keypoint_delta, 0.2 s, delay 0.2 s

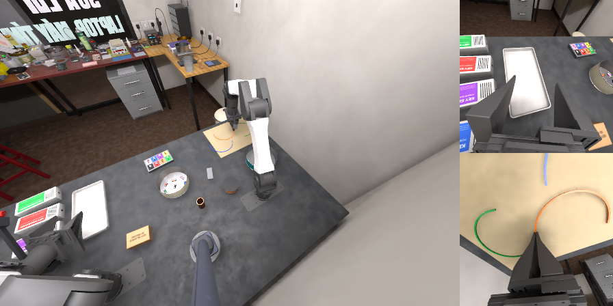R 22 623 654, -2 100 7, -97 0 -24, 2. L -525 517 137, -13 55 82, 98 -2 17, 75. Camera 638, 0 79 61, 100 0 0

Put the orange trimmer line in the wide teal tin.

R498440481496498517504498519
